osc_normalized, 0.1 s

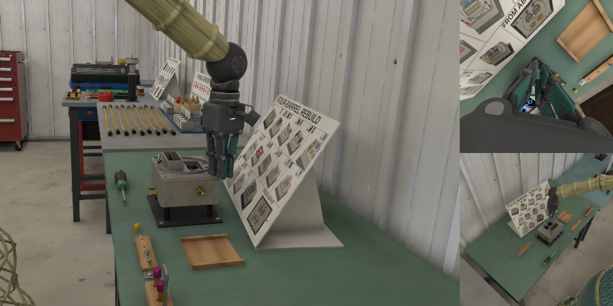R 785 51 129, 0 0 -100, -57 -82 0, 7. Base. Camera 1010 -857 413, -21 94 -26, 97 24 6

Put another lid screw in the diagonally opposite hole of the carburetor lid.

[-0.019, -0.021, 0.000, 0.004, 0.006, -0.359, 1.00, 0.000, 0.000, 0.000]
